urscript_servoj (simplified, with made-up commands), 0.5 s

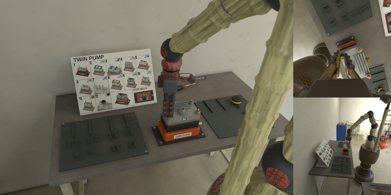R joints -27 -3 32 104 0 46 -49, 446 214 973, 0 0 -100, 97 -24 0, 12. Torso joints 175. Base. Camera -275 417 1582, 80 -12 -59, -15 -99 0
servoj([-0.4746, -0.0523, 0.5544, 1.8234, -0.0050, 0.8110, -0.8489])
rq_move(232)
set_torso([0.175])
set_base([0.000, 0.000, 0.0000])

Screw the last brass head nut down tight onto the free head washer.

servoj([-0.4579, -0.0490, 0.5535, 1.8191, -0.0038, 0.8166, 0.3046])
rq_move(243)
set_base([0.000, 0.000, 0.0001])
